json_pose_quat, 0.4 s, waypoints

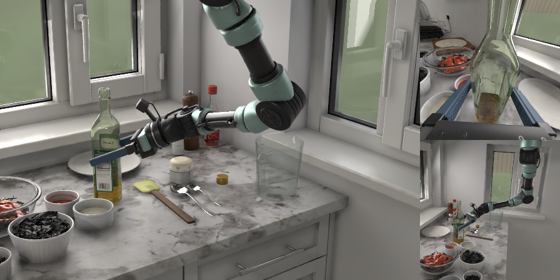R 334 300 122, -1 92 -39, 100 1 0, 80. Camera -1191 -171 710, 94 12 -33, 14 -99 1
{"arm": {"position": [0.334, 0.300, 0.122], "rotation": [0.392, -0.588, -0.592, -0.388], "gripper": 0.080}}

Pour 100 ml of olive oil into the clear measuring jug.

{"arm": {"position": [0.333, 0.300, 0.121], "rotation": [0.391, -0.588, -0.592, -0.389], "gripper": 0.040}}
